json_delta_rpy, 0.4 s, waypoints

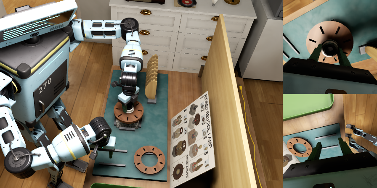R 486 -188 160, 0 2 -100, -93 -36 -1, 56. L 452 132 132, 0 0 -100, 25 97 0, 51. Base. Camera 860 -719 1282, -25 62 -74, 91 42 5

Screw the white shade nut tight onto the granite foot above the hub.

{"right": {"position": {"x": 0.0, "y": 0.1, "z": 0.1}}, "left": {"position": {"x": 0.5, "y": 1.1, "z": -0.2}, "rotation": {"roll": 0.1, "pitch": 0.0, "yaw": -34.4}, "grip": 0.60}, "base": {"forward": 0.1, "left": 0.1, "turn_left": 0.0}}
